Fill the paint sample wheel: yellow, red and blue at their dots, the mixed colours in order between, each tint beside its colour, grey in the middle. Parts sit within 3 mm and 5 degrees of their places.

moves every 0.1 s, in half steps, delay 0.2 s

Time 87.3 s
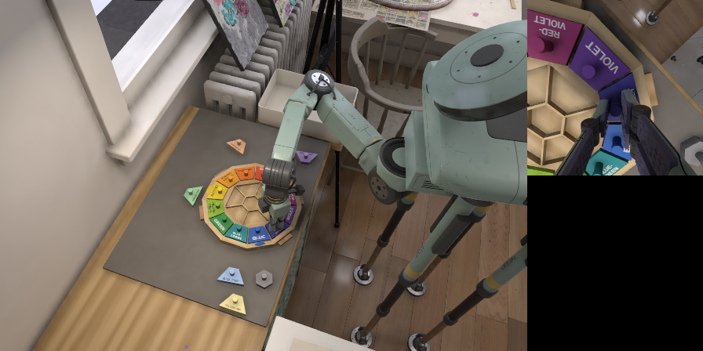C555 R513777408500600500540500408022e544724492

R501478498
R498470492
R491470483
R480482458
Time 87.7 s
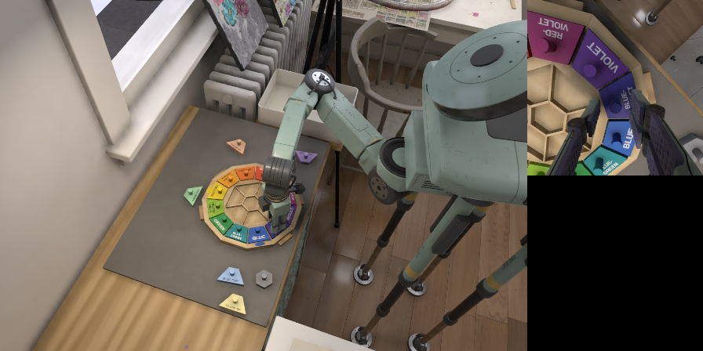C555 R513774407500600500540500408037e545723492

R468492432
R457498407
R451500394
R449500389
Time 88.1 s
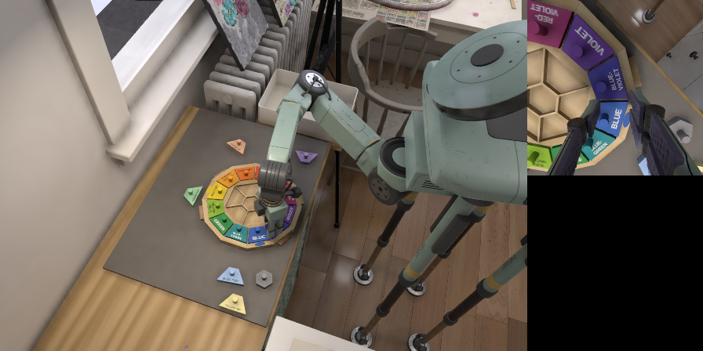C555 R509770399500600500540500408037e536719484

R451500390499498502500
R449500389
R448502391
R454510401
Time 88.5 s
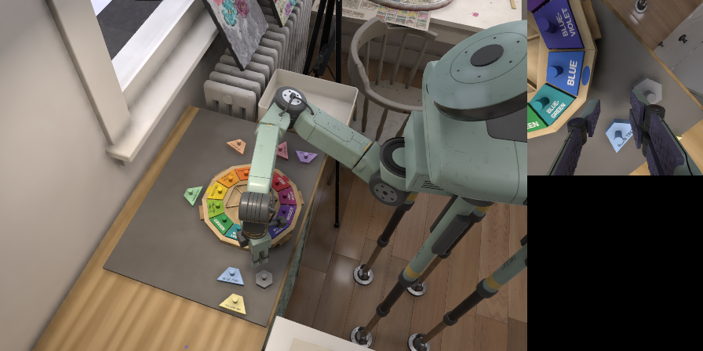C555 R497770372501600501541500409037e516716456

R463520418
R474524443
R482520464
R490512485
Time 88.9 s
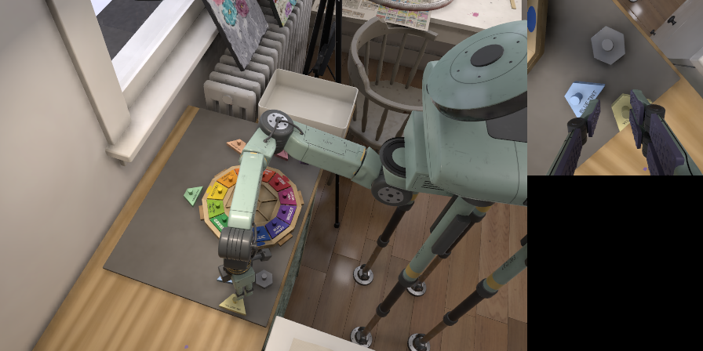C555 R488772354501600501541500409037e510717441

hold
hold
hold
R500520500500500500462
